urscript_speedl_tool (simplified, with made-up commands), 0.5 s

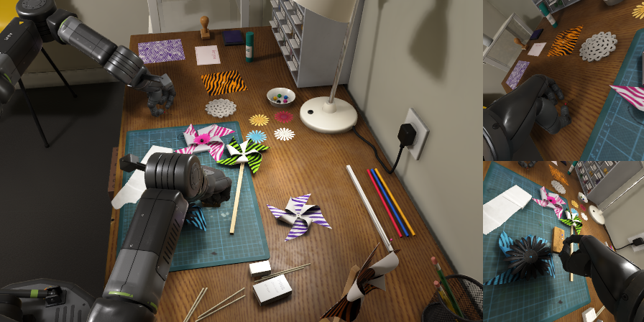R -79 654 570, 0 100 0, 39 0 92, 0, tips 33 78 94, 29 110 121, 5 40 64, -10 37 59, -22 38 55. L -220 703 970, -1 100 -1, -44 -2 -90, 6, tips 18 -32 106, 18 -62 108, 6 -44 74, -10 -40 66, -21 -39 60. Camera 1454, 0 68 74, 100 0 0

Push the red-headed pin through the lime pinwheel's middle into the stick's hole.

right: speedl(in_tool([0.000, 0.000, 0.000, 0.00, 0.00, 0.00]), a=5)
right: rq_move(255)
right: set_thumb([0.000, 0.000, 0.000])
right: set_index([0.000, 0.000, 0.000])
right: set_middle([0.000, 0.000, 0.000])
right: set_ring([0.000, 0.000, 0.000])
right: set_little([0.000, 0.000, 0.000])
left: speedl(in_tool([0.000, 0.000, 0.011, 0.00, 0.00, 0.00]), a=5)
left: rq_move(243)
left: set_thumb([0.000, -0.005, 0.001])
left: set_index([-0.002, 0.004, 0.001])
left: set_middle([0.000, 0.000, 0.000])
left: set_ring([0.000, 0.000, 0.000])
left: set_little([0.000, 0.000, 0.000])
